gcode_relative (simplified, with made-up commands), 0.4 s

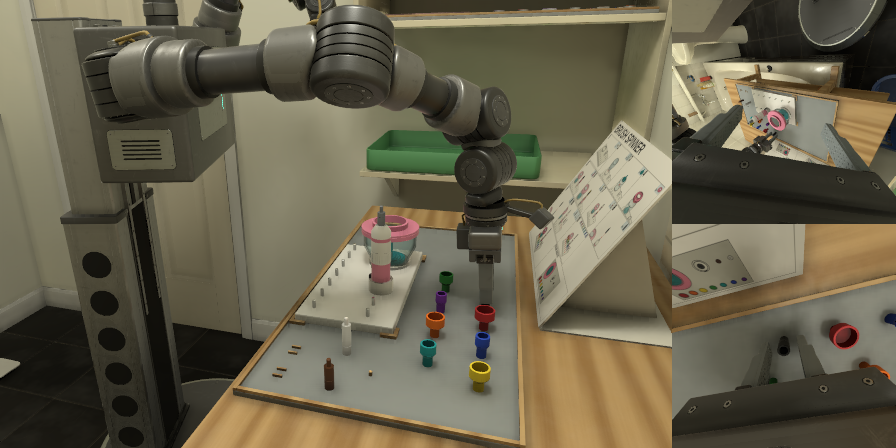R 640 -304 38, 8 -3 -100, -28 -96 0, 36. L 340 136 331, -6 -59 -80, 51 67 -53, 110. Base. Camera 420 -1072 440, -3 94 -35, 100 3 -2

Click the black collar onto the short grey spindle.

T1 G91 G1 X-0.4 Y-0.5 Z-0.7 A0.0 B0.0 C0.0 S7.7
